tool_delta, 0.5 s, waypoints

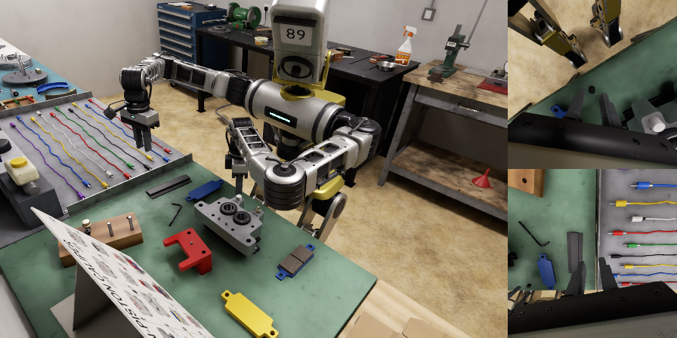R -311 517 868, 0 100 0, -87 0 50, 24. L -11 623 818, 0 100 0, 4 0 -100, 28. Base. Camera 664, 3 56 83, 100 -6 0

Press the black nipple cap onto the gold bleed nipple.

R500500500 L499499524 B500500500
